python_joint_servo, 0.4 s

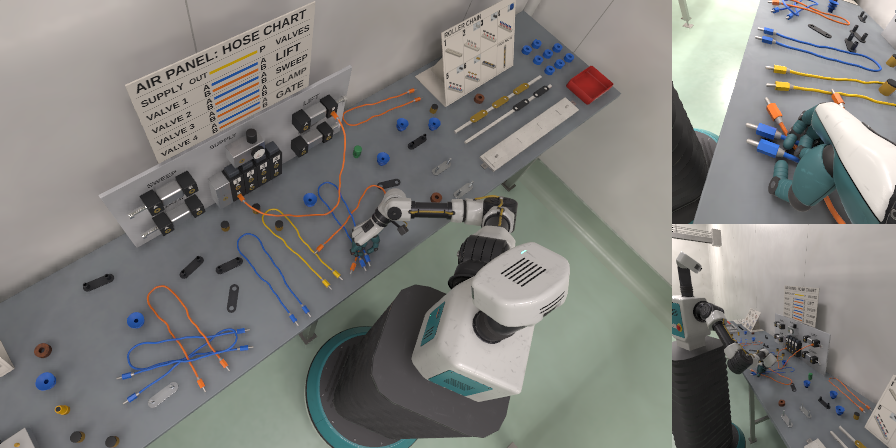R joints -27 52 112 85 -54 -34, 258 -294 859, -23 28 -93, 75 67 1, 7, tips 18 30 106, 18 61 107, 7 44 74, -10 40 66, -21 39 60. Torso joints 462. Base. Camera 284 337 2301, 7 -43 -90, -92 -37 11
arm.servo_j([-0.464, 0.908, 1.947, 1.490, -0.949, -0.599])
arm.gripper.move(0.007)
arm.move_thumb(0.018, 0.030, 0.106)
arm.move_index(0.018, 0.061, 0.107)
arm.move_middle(0.007, 0.044, 0.074)
arm.move_ring(-0.010, 0.040, 0.066)
arm.move_little(-0.021, 0.039, 0.060)
torso.move(0.462)
base.move(0.000, 0.000, 0.000)

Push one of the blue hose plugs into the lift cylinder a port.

arm.servo_j([-0.457, 0.892, 1.940, 1.473, -0.965, -0.595])
arm.gripper.move(0.000)
arm.move_thumb(0.018, 0.035, 0.106)
arm.move_index(0.018, 0.057, 0.108)
arm.move_ring(-0.010, 0.040, 0.067)
